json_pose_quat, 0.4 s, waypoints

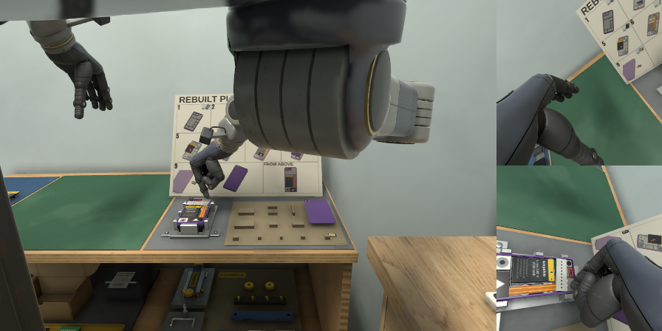R 546 -26 51, 0 0 -100, 51 86 0, 0, tips 21 44 81, 17 48 125, 6 44 74, -10 40 66, -22 38 60. L 490 190 270, 0 0 -100, -100 0 0, 96, tips 15 12 123, 21 -106 124, 4 -106 125, -13 -107 122, -28 -104 102. Base. Camera -192 -174 362, 95 6 -31, 5 -100 -3
{"right": {"position": [0.546, -0.026, 0.051], "rotation": [0.002, -0.267, -0.964, 0.000], "gripper": 0.000, "thumb": [0.021, 0.044, 0.081], "index": [0.017, 0.048, 0.125], "middle": [0.006, 0.044, 0.074], "ring": [-0.010, 0.040, 0.066], "little": [-0.022, 0.038, 0.060]}, "left": {"position": [0.490, 0.190, 0.270], "rotation": [0.000, 0.707, -0.707, -0.001], "gripper": 0.096, "thumb": [0.015, 0.012, 0.123], "index": [0.021, -0.106, 0.124], "middle": [0.004, -0.106, 0.125], "ring": [-0.013, -0.107, 0.122], "little": [-0.028, -0.104, 0.102]}, "base": [0.000, 0.000, 0.000]}

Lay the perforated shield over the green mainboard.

{"right": {"position": [0.545, -0.026, 0.046], "rotation": [0.003, -0.255, -0.967, 0.000], "index": [0.018, 0.048, 0.124], "ring": [-0.010, 0.040, 0.067]}, "left": {"position": [0.489, 0.190, 0.271]}}
